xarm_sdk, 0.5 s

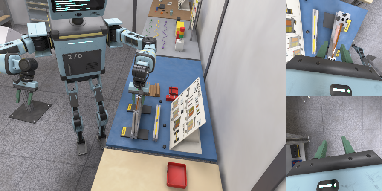R 407 -386 229, 33 -34 -88, -36 -91 21, 48. L 608 215 226, 1 0 -100, -49 -87 -1, 41. Base. Camera 1479 -177 1043, -70 34 -63, 39 92 6
right.set_servo_cartesian([407.0, -386.5, 228.9, 166.6, -25.0, -16.1])
right.set_gripper_position(368)
left.set_servo_cartesian([608.1, 215.5, 226.1, -179.7, -0.3, -29.2])
left.set_gripper_position(313)
base.move(0.0, 0.0, 0.0)

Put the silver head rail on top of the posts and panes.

right.set_servo_cartesian([407.0, -386.2, 228.9, 166.7, -25.1, -16.2])
left.set_servo_cartesian([605.7, 300.8, 221.2, -179.7, -0.3, -29.7])
left.set_gripper_position(523)
base.move(0.1, 0.1, 0.0)
